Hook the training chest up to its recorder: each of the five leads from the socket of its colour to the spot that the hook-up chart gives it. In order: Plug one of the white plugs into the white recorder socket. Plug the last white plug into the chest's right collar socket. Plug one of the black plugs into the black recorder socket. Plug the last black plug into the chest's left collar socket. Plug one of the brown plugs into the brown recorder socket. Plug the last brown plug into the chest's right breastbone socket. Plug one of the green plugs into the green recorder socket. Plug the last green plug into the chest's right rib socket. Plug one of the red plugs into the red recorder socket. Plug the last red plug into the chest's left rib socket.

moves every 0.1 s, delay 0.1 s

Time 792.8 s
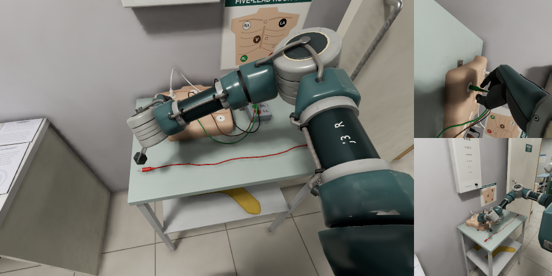C550 R475608364556560556428502570009t515530624i515563625m506543574r490540566l478539559e540542321 E490550

hold
R498498498
R498496497t500502500i500498500
R498496497t500504500i500496500
Rt500504500i500496500
R499500499t500504500i500495500
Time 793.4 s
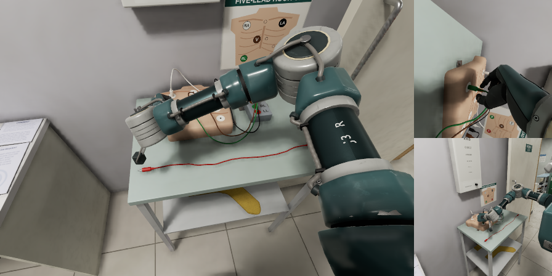C550 R475607363556560556428502570006t515531624i516562625m506543574r490540566l478539559e540541321 E490550

Rt500504500i501495500
Rt500504500i501495500
Rt500504500i501495500
Rt500504500i500495500
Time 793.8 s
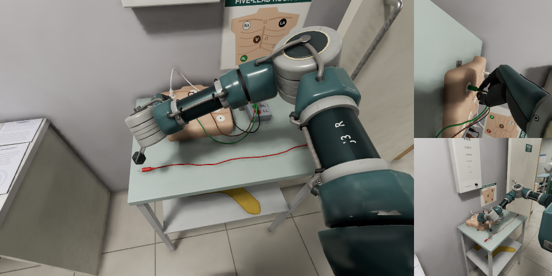C550 R475607363556560556428502570000t515536624i516556626m506543574r490540566l478539559e540541321 E490550

Rt500504500i500498500
Rt500505499i501493498
Rt501513496i503485495m500500497r500500497l501501498
Rt502519493i504481492
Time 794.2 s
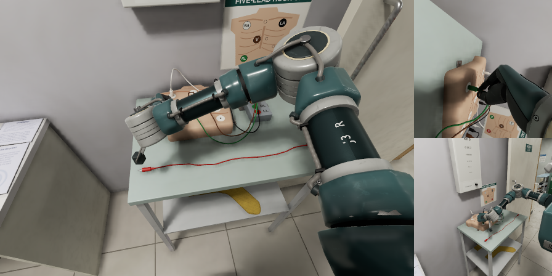C550 R475607363556560556428502570000t515538625i516553626m506543574r490540566l478539559e540541321 E490550

Rt502521492i503480491m500500497r500500497l501501497
Rt502523491i504478490m500500497r500500497
Rt503523490i505477489m500500497r500500497l500500498
Rt503525489i505474488m500500497r500500497l500500498
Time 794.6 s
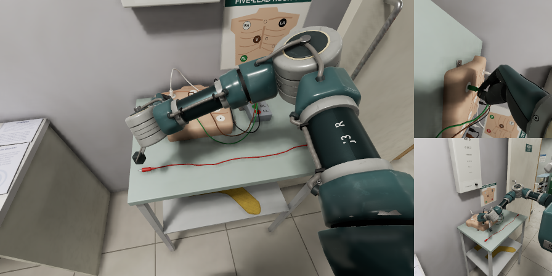C550 R475607363556560556428502570000t515540624i517552626m506543571r490540563l479540556e540541321 E490550

Rt504528487i506472485m500500497r500500497l500500498
Ri506471485m500500497l500501498
Rm500500497r500501497l500501498
Rm500500497l500501498
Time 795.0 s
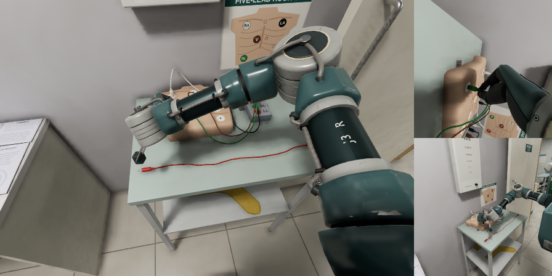C550 R475607363556560557428502570000t514541624i517550625m506544567r490540559l479540554e540541321 E490550

Rl500501498
R499502497m500501498r500501498
R499503497
R499505496m500501499r499501499
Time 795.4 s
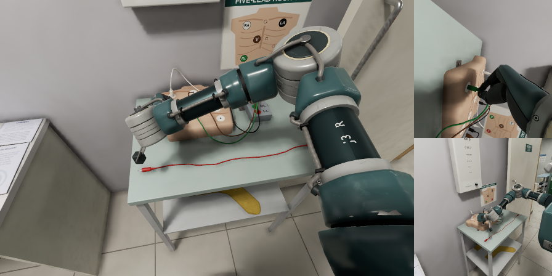C550 R475607363556560557428502570000t514541624i517550625m506544564r490541557l478542552e540541321 E490550

R500506496r499502499
R500508495
R500510495
R500511495
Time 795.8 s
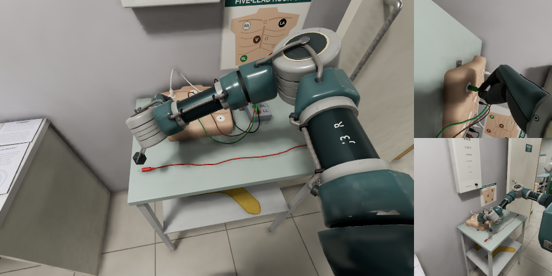C550 R475608364556560557428501570000t512541624i517551625m506545563r490543556l478542551e540542321 E490550

R500513494
R500514494
R500514494
R499515494
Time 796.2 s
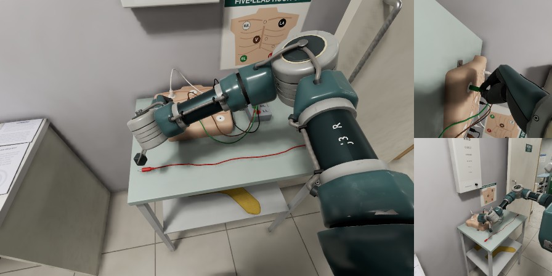C550 R475609364556560557428500570000t508547622i517551625m506545563r490543556l478542551e540543321 E490550

R499516493
R500516493
hold
hold
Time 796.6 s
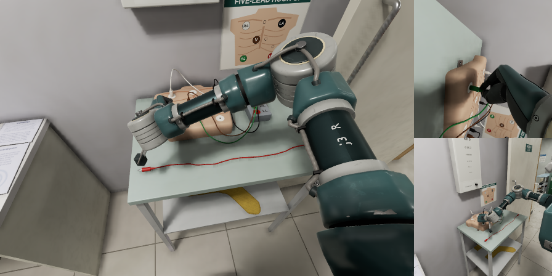C549 R475609365556559558428499570000t507547621i517551625m506545563r490543556l478542551e540544322 E490550

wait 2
R500506496t510517492i505475487m500500501r500500501e500499500
R500498499t509504498i502489495m500499505r500500503l501498502e500492499
R500497499t507488502i499507499m500501507r500499505l501498506e500494499
Rt507483503i498514500m500499510r500498505l501498507e501500500
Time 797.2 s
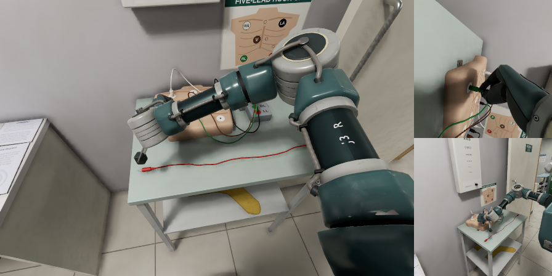C550 R475608364556560557428501570000t509546621i517549625m506544566r490543558l478541552e540542321 E490550

Rt507483504i498515501r500499504
R499499498t504489502i499509501m500500502l500500504
Rt501497501m500500501r500500502l500500502
Rr500500502
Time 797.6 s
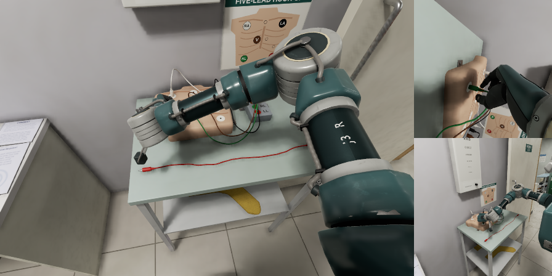C550 R475608364556560556428502570010t516529625i515563625m506544573r490542563l479539559e541542321 E490550

Rt499502500r500500502
hold
Rr500499501
Rr500499501
R499499499
R496495496r500499501
R494488492
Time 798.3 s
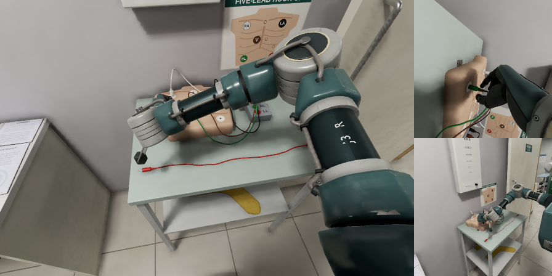C550 R475608364556560556428502570008t515530625i516563625m506544574r490541565l478539560e541542321 E490550

R494479486
R500472481
R522476481500503500500e519482496
R546486485500506500500e536485494
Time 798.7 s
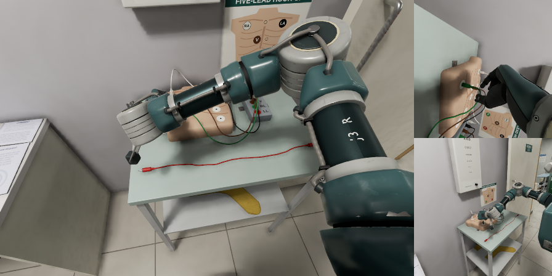C550 R475599358556561556428502570008t515530625i516563625m506544574r490540566l478539560e541538320 E490550

R561496490500509501500e547494493
R563503494500511501500e549502492
R563506496499512501500e548503489
R561507496499512501500e548505486
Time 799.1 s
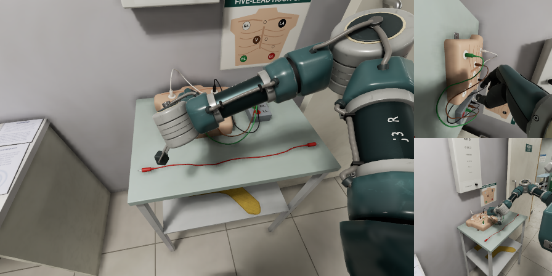C550 R500598354562562549438500578008t515530625i516563625m506544574r490540566l478539560e558534317 E490550

R562506496500511501500e550504481
R562506496500511501500e547506478
R562506496500512501500e549505474
R562506496499512501500e546507471
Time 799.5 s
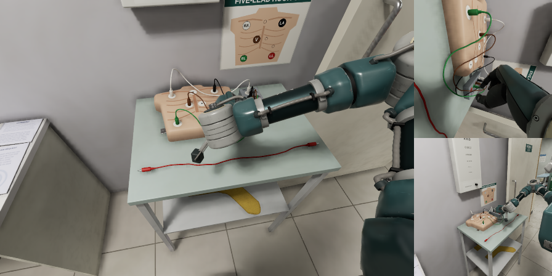C550 R526601352568563537452500588008t515530625i516563625m506544574r490540566l478539560e579536310 E490550

R562506496499511501500e546508466
R562505497500511501500e546512462
R562507496500511501500e544521458
R562510496500511501500
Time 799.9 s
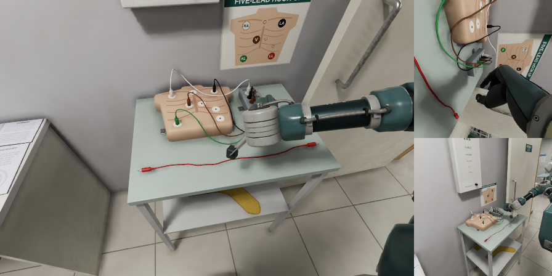C550 R553604351571565525467500594008t515530625i516563625m506544574r490540566l478539560e598540296 E490550

R560514497500511501500
R557518497500510501500e527520460
R547521497499506500500
R536520497500503500500
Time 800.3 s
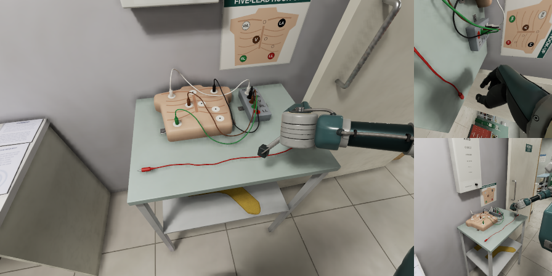C550 R580612349573567513482500598008t515530625i516563625m506544574r490540566l478539560e614550275 E490550

R522516497
R513511498
R505506499
R501502499
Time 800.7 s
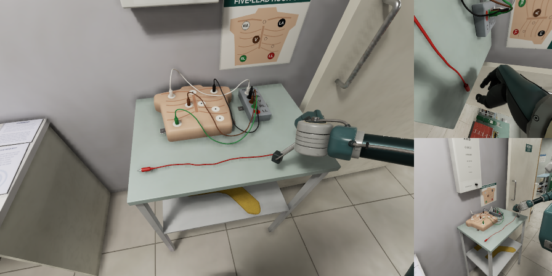C550 R587617348573567513482500598008t515530625i516563625m506544574r490540566l478539560e616552271 E490550

R500500499
hold
hold
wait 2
R499505499
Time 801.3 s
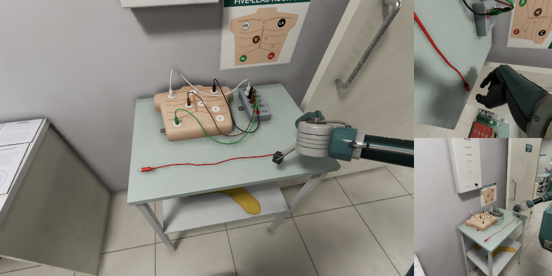C550 R588617348573567513482500598008t515530625i516563625m506544574r490540566l478539560e617552270 E490550

R499510499500501500500
R499513499
R498513500
R499514499
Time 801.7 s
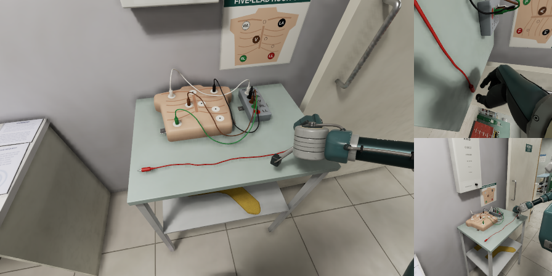C550 R588622348573567513483500599008t515530625i516563625m506544574r490540566l478539560e616552272 E490550

R499514499
R499511499
R499507499t500504499i500498500
R499504499t500506499i500496500
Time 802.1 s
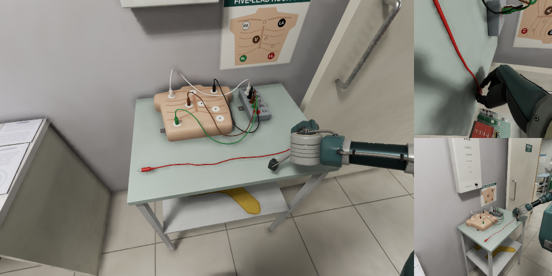C550 R587627348573567513483500599008t515530625i516563625m506544574r490540566l478539560e615553275 E490550

hold
Rt501504500i501495500
R500503498t501503501i501494500
R500503498t500499500i500497499
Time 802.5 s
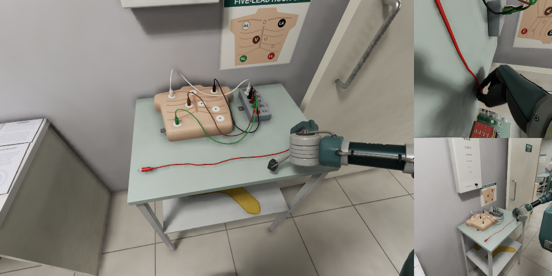C549 R587627349573567513483499599002t515535624i515561626m506544574r490540566l478539560e614554275 E490550

Rt501503499i501495498r500500499l500500499
Rt502507497i502490496m500500497r500500497l500500497
Rt502511496i502488496l501500497
Rm500500497r500500497
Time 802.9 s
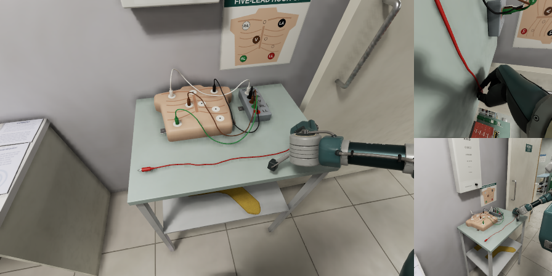C549 R587627349574566513483499599001t515536624i515560625m506544573r490540564l478539558e614554275 E490550

Ri502488496m500500497r500500497l501501498
R500502497m500500497l501501498
R499499498t501508498m500500497r500500497l501500498
R498494499m500500497r500501497l500500498
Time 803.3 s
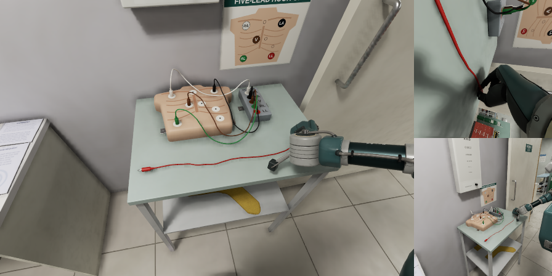C550 R587627349573567513483499599000t515538623i515560625m507544569r490540561l479540555e614554275 E490550

R495485502
R492477505500501502500t501506498i501493498m500500497r500501497l500500498
R489473508503504508500t501504499i501496499m500500497r500501498l500501498
R487473510505508514500m500500499r500502499l500501499
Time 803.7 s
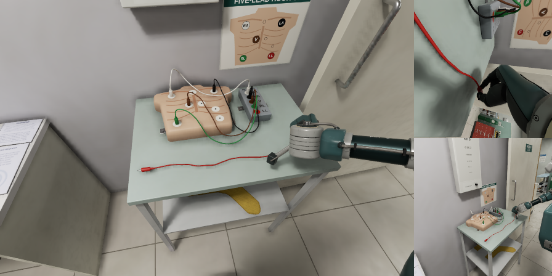C550 R585621350572569512484499599001t515536624i516559625m507544566r490541558l479540553e614553275 E490550

R486476511508512520500r500501501l500501501
R485479512509514524500m500500501
R484483513510514526500
R483485513510514526500
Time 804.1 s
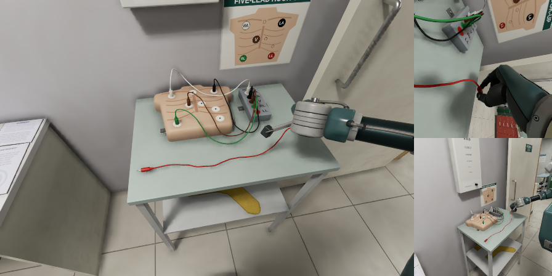C550 R578612355550586510504486599002t515535624i516560625m507544566r490542558l478541553e615551274 E490550

R482488513510514525500
R482489513510514525500
R482491513510514526500
R482491513510514526500
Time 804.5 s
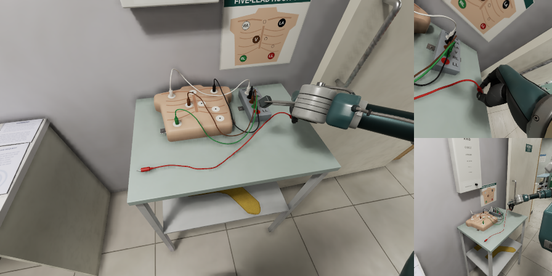C550 R570608362518597517531478592002t515536624i516560625m507544566r490542559l478541554e614551275 E490550

R482492513510514526500
R481493512510514526500
R481494512510514526500
R481495513510514526500e498502506
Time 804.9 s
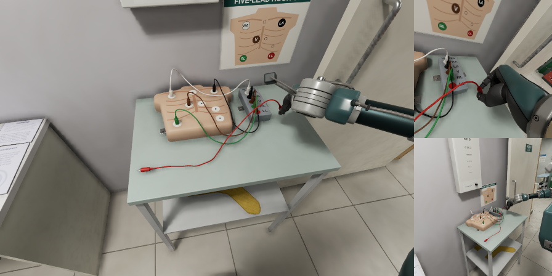C550 R561605368486594531557482580002t515535624i516560625m507544566r490542559l478541554e614552276 E490550

R480498514510515526500e495501509
R480502514510514525500
R479509515507511519500
R480514515504507512500
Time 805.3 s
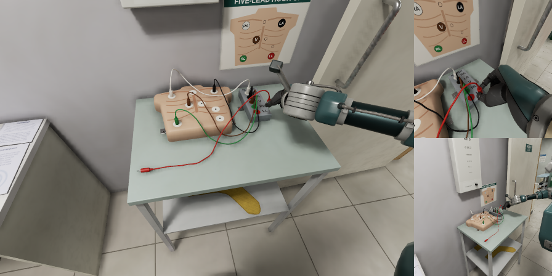C550 R551606376461578550577497564002t515535624i516560625m507544566r490542559l478541554e610554282 E490550

R485514512502503506500
R492512507
R497507502501500500500
R498503500
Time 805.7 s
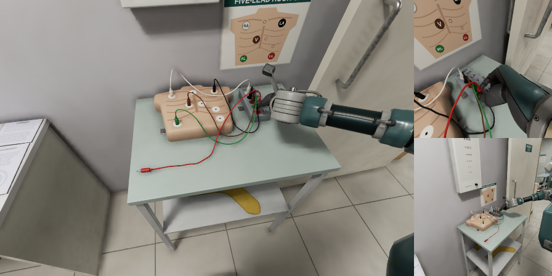C550 R547610380459575552579500562002t515535624i516560625m507544566r490542559l478541554e607556286 E490550

hold
hold
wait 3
R503500500499500502500
R506500500499500504500t500504499i500495499m500500501r500500501l501499501
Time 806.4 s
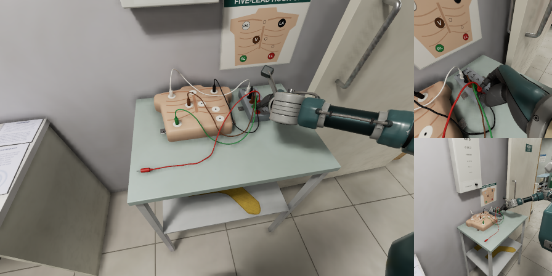C550 R547611380459574553579500562002t515535624i516560625m507544566r490542559l478541554e607556287 E490550

R507501499499500504500
R504502499
R501503499m500500501
R499504499t501504499
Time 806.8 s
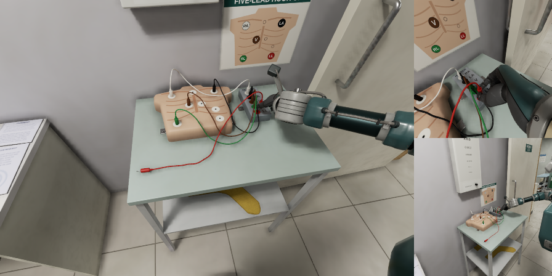C550 R549612381455573552579504562002t515535624i516559626m507544567r490542560l479540554e608557285 E490550

R498503499
R497501499
R496499498
R495499498
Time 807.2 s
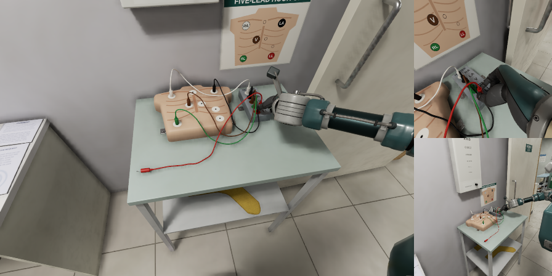C550 R549613381455573551579504562002t515535624i516559626m507544567r490542560l479540554e608557285 E490550

hold
R498499499
hold
hold
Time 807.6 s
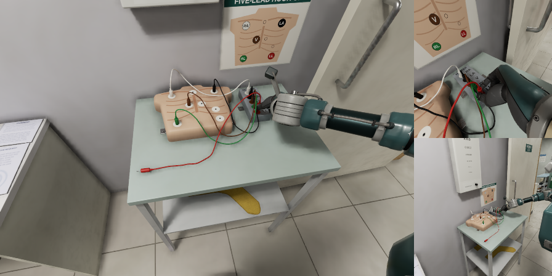C550 R548613380456573552579504562002t515535624i516559626m507544567r490542560l479540554e608557286 E490550

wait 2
R499500499
R499501498
R499502498
hold
R499501499
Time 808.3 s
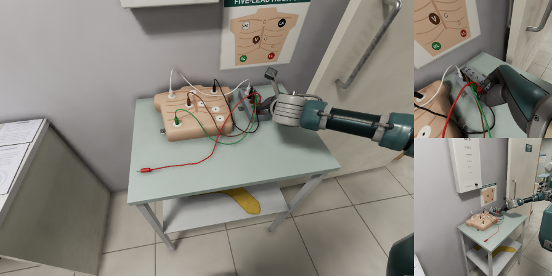C550 R548614380455573552579504562002t515535624i516559626m507544567r490542560l479540554e608557286 E490550

hold
hold
hold
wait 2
R499501499t500506498i501493498m500500499l500500499
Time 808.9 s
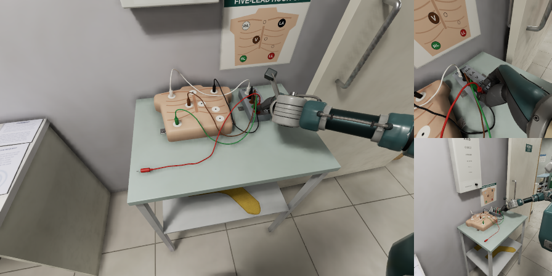C550 R548614380456573552579504562002t515535624i516559626m507544567r490542560l479540554e608558286 E490550

R499503499r500500499
R499505499t500507498i501492498m500500498r499500498l500501498
R499505499t500508498
R499505499t501510497i502491497m500501498r500501498
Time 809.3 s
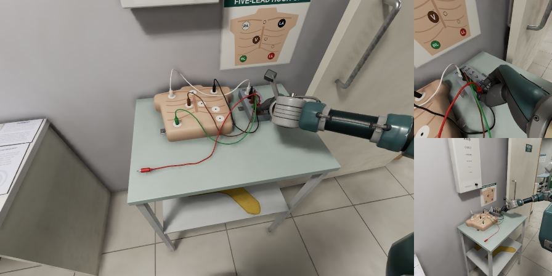C550 R548615381455573552579504562001t515535624i516558626m507544566r490542558l479541553e607558286 E490550

R499504499t501511496i502489496m500501498l500501499
Rt501513496i502487495r500501498
Rt501514496i502486495l500500499
Rt501515495i502485494m500500499l500500499
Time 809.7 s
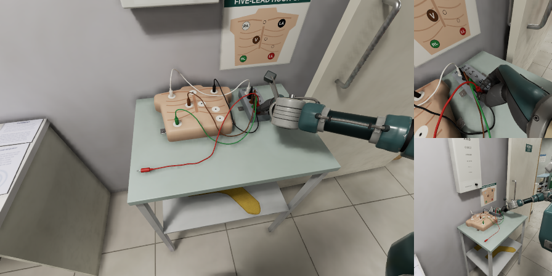C550 R548616381455573552579504562000t515536624i516557625m507545564r490543557l478542552e607558286 E490550

hold
hold
R500504498
R501505498
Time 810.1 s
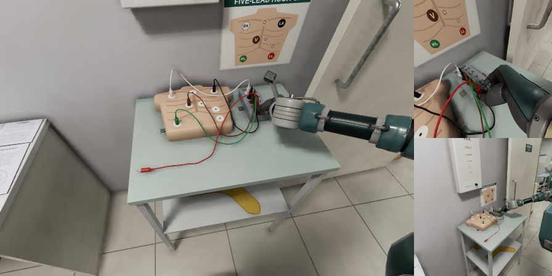C550 R548616381455573552579504562000t515536624i516557625m507545563r490543556l478542551e607558286 E490550

R500506498
R499504499
R499505499500501499500
hold
